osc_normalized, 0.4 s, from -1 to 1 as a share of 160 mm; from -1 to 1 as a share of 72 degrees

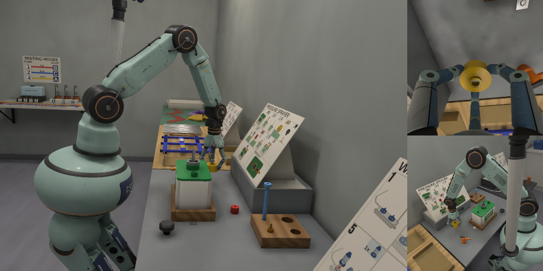R 373 282 831, 1 0 -100, -87 49 0, 50, tips 0 -32 146, 29 17 146, -30 17 146. Base. Camera 364 -1064 1278, -3 97 -22, 100 4 5

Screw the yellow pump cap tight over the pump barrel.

[-0.086, -0.305, 0.480, -0.002, -0.002, 0.050, 0.50, 0.000, 0.000, 0.000, 0.000, 0.000, 0.000, 0.006, 0.006, -0.007, 0.000, 0.000, 0.000]
